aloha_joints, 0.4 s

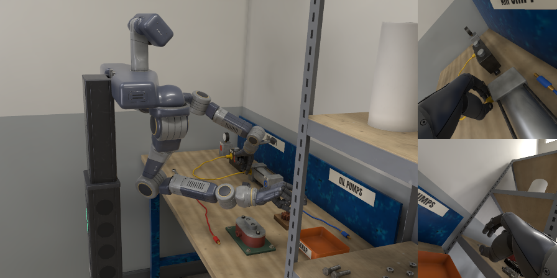R joints -95 28 138 110 108 -14 -126, 455 -399 179, 71 -50 -50, 41 -29 87, 26, tips 15 27 124, 24 68 125, 7 68 125, -10 40 66, -21 39 60. L joints 17 79 -111 54 65 -91 133, 575 243 53, 1 -1 -100, -1 -100 1, 7, tips 12 -37 123, 23 -60 126, 6 -57 126, -10 -41 58, -22 -41 53. Torso joints 656. Base. Camera -251 -1438 745, 34 90 -28, 94 -34 3
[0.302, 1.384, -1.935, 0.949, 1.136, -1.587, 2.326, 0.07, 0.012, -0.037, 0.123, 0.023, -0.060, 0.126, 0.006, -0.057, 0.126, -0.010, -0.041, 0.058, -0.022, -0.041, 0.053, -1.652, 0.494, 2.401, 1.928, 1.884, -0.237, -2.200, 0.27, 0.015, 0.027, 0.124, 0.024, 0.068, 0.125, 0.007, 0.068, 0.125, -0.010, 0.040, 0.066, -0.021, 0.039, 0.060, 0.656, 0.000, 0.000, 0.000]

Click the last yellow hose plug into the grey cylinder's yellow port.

[0.308, 1.384, -1.928, 0.952, 1.126, -1.584, 2.329, 0.00, 0.024, -0.084, 0.091, 0.018, -0.032, 0.111, 0.004, -0.030, 0.109, -0.011, -0.044, 0.055, -0.022, -0.042, 0.051, -1.649, 0.489, 2.393, 1.924, 1.884, -0.232, -2.201, 0.27, 0.015, 0.027, 0.124, 0.024, 0.068, 0.125, 0.007, 0.067, 0.125, -0.010, 0.040, 0.066, -0.021, 0.039, 0.060, 0.656, 0.001, 0.000, -0.003]
